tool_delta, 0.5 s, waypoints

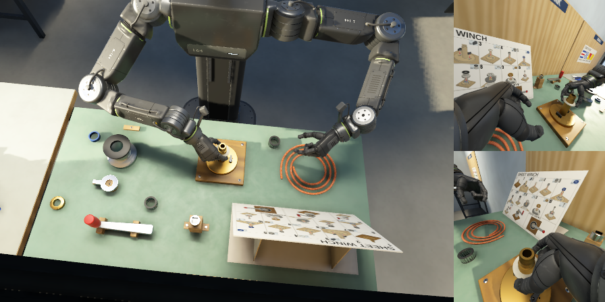R 23 936 423, 52 80 28, 43 4 -90, 29, tips 13 10 104, 13 67 105, 6 37 56, -8 35 50, -18 34 45. L 266 869 421, -77 57 28, 34 1 94, 25, tips 13 -13 105, 13 -65 106, 6 -37 62, -8 -34 55, -18 -33 50. Camera 1819, 4 91 41, 100 -4 0

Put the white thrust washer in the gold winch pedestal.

R465502548500500500485t500507500i501494500m500500500r500500500l500500500 L500500500500500500501t500501500i500500500m500500500r500500500l500500500
